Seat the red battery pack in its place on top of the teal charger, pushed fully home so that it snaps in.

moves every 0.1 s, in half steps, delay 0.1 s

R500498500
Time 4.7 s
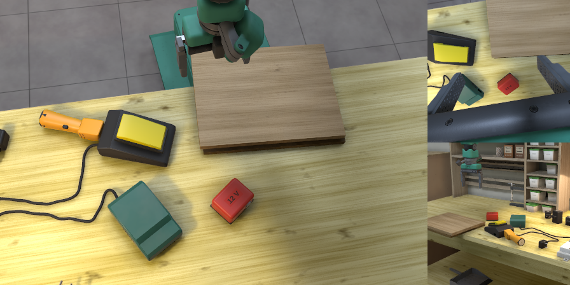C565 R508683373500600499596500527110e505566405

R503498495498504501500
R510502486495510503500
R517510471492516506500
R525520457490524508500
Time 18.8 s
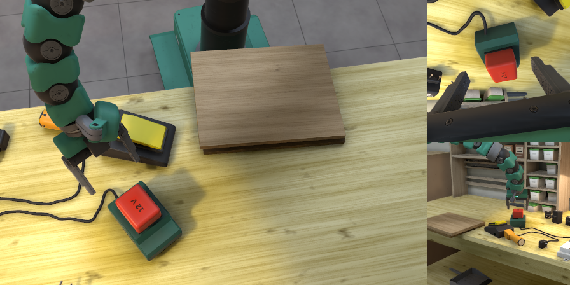C565 R460713330532587462576500565094e468619392

R497494505
hold
hold
hold
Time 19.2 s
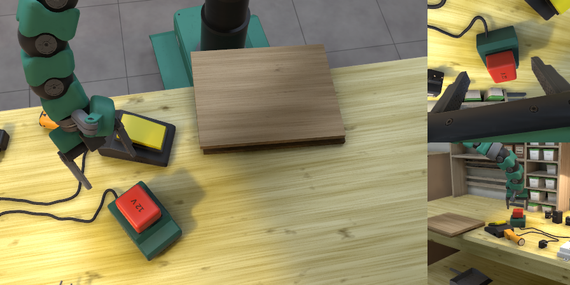C565 R459713331532587462576500565094e467618393

hold
hold
hold
hold
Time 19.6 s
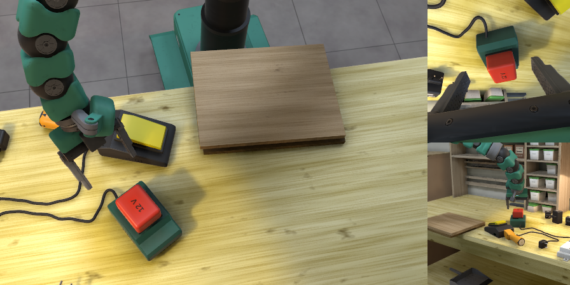C565 R459713331532587462576500565094e467618393

hold
hold
hold
hold
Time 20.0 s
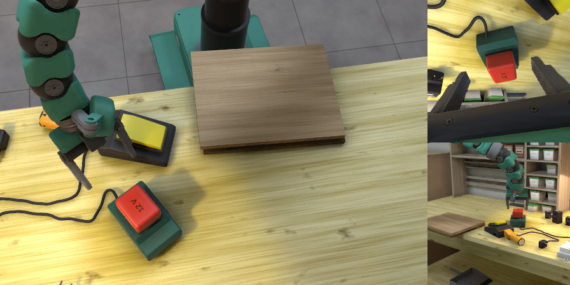C565 R459713331532587462576500565094e467618393

done
